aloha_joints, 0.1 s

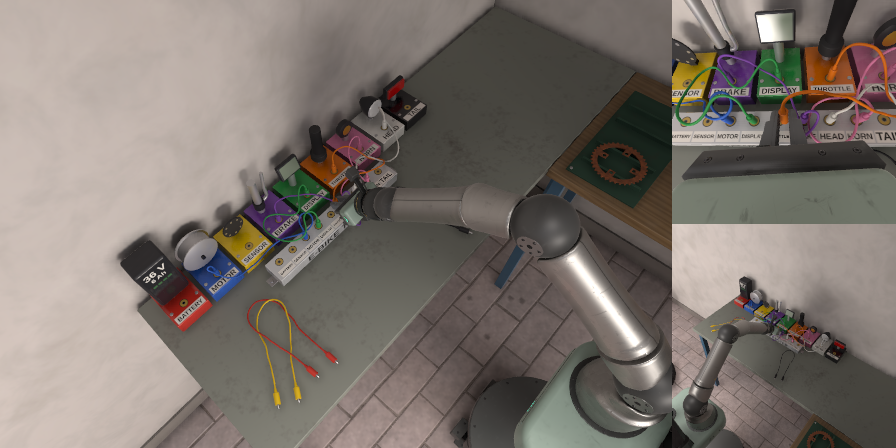R joints -4 43 -1 89 -31 -1 31, 782 52 95, 74 5 -67, 7 -100 -1, 12. Torso joints 511. Camera 277 479 1117, 39 -32 -86, -72 -69 -7
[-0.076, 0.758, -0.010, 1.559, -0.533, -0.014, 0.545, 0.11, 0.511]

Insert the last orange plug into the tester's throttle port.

[-0.275, 0.828, -0.274, 1.607, -0.389, -0.290, 0.544, 0.00, 0.512]
